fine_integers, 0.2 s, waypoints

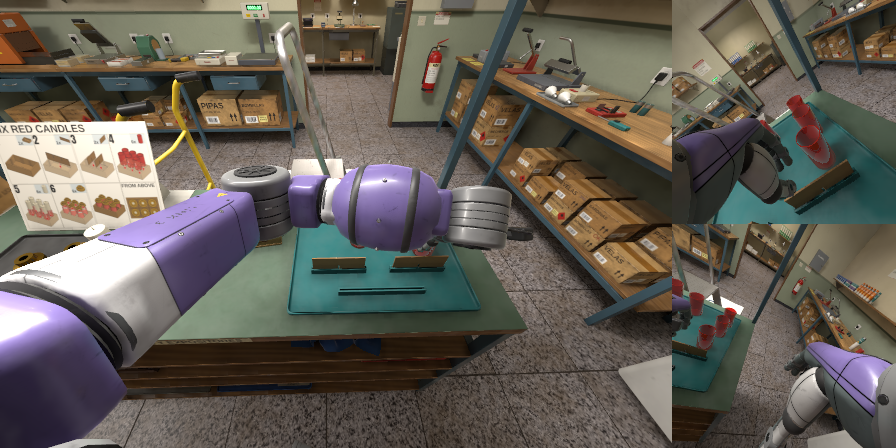R 400 -347 307, 0 0 -100, 100 0 0, 96, tips 15 -12 123, 21 106 124, 4 106 125, -13 107 122. L 502 -44 128, 8 3 -100, -94 -34 -9, 20, tips 15 -30 124, 24 -64 126, 6 -64 125, -10 -40 66. Base. Camera 139 26 508, 66 23 -72, 32 -95 0
39977,-34668,30691,-22174,-22235,40,9600,1497,-1204,12306,2110,10565,12424,396,10633,12532,-1254,10668,12163,50202,-4434,12754,-25161,17605,-750,1973,1454,-2964,12431,2361,-6437,12579,644,-6437,12516,-1002,-4029,6604,0,0,0

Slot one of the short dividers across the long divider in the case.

39986,-34690,30672,-22172,-22233,41,9600,1492,-1200,12307,2113,10562,12425,393,10631,12533,-1256,10666,12164,50320,-4491,10840,-25162,17604,-734,1953,1451,-2958,12433,2360,-6464,12577,646,-6441,12513,-1001,-3975,6525,-13,13,2
